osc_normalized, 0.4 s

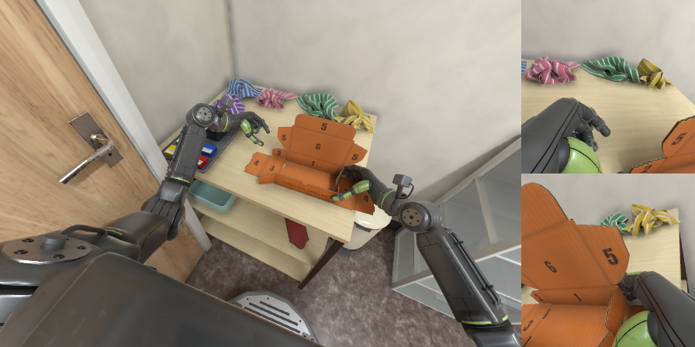R 521 -66 836, 2 87 -50, 100 -3 -1, 96, tips 16 -20 118, 21 107 122, 5 105 126, -12 111 119, -28 107 100. L 599 202 872, 3 -75 -67, -100 1 -5, 31, tips 15 -15 124, 15 -79 125, 6 -44 75, -10 -40 66, -21 -39 59. Base. Camera 93 26 1335, 59 22 -78, 35 -94 0

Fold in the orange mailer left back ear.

[0.000, 0.000, 0.000, 0.000, 0.000, 0.000, -1.00, 0.000, 0.000, 0.000, 0.000, 0.000, 0.000, 0.000, 0.000, 0.000, 0.000, 0.000, 0.000, 0.000, 0.000, 0.000, 0.234, -0.089, -0.165, -0.339, 0.066, -0.050, 0.34, 0.000, 0.000, 0.000, 0.000, 0.000, 0.000, 0.000, 0.000, 0.000, 0.000, 0.000, 0.000, 0.000, 0.000, 0.000, 0.000, 0.000, 0.000]
